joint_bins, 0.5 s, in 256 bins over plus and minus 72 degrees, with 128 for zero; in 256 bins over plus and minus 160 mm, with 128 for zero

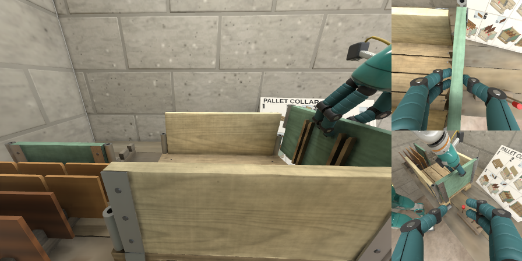R joints 50 67 -13 85 -64 88 -144, 500 -283 1091, 14 76 -64, 98 -18 0, 34, tips 0 -26 146, 12 25 147, -12 25 147. L joints 104 11 -78 62 -110 94 11, 552 -60 990, 37 25 -90, 51 -86 -3, 13, tips 0 16 145, 12 -14 147, -12 -14 146. Torso joints 482. Base. Head 31 21. Camera 188 49 1077, 80 49 -35, 52 -85 0

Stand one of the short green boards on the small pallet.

128 128 128 128 128 128 128 69 128 128 128 128 128 128 128 128 128 124 132 127 136 127 127 132 0 128 128 128 128 128 128 128 128 128 128 128 128 128 128 128
